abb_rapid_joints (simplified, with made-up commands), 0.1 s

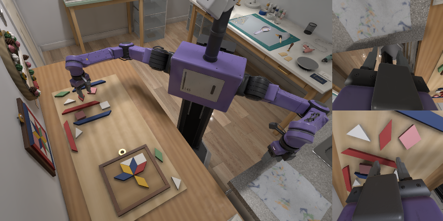R joints 125 125 69 105 28 129 -143, 264 -622 83, 0 1 -100, -98 18 1, 47. L joints 140 104 60 133 -28 -144 122, 330 390 187, 0 0 -100, 53 -85 0, 55. Torso joints 751. Base. Camera 863 53 934, -61 -18 -77, -36 93 7
T_ROB_R: MoveAbsJ [124.9,124.7,68.5,105.5,27.7,129.4,-143.4], v10, fine, tool0;
T_ROB_R: g_MoveTo 47.1;
T_ROB_L: MoveAbsJ [139.6,103.9,60.2,132.7,-27.8,-144.2,121.7], v10, fine, tool0;
T_ROB_L: g_MoveTo 55.1;
Set_torso [750.9];
Set_base [0.0,0.0,0.0];

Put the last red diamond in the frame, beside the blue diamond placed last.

T_ROB_R: MoveAbsJ [128.6,124.7,65.9,95.4,25.8,125.4,-141.1], v500, fine, tool0;
T_ROB_L: MoveAbsJ [139.6,103.9,60.2,132.6,-27.8,-144.1,121.7], v10, fine, tool0;
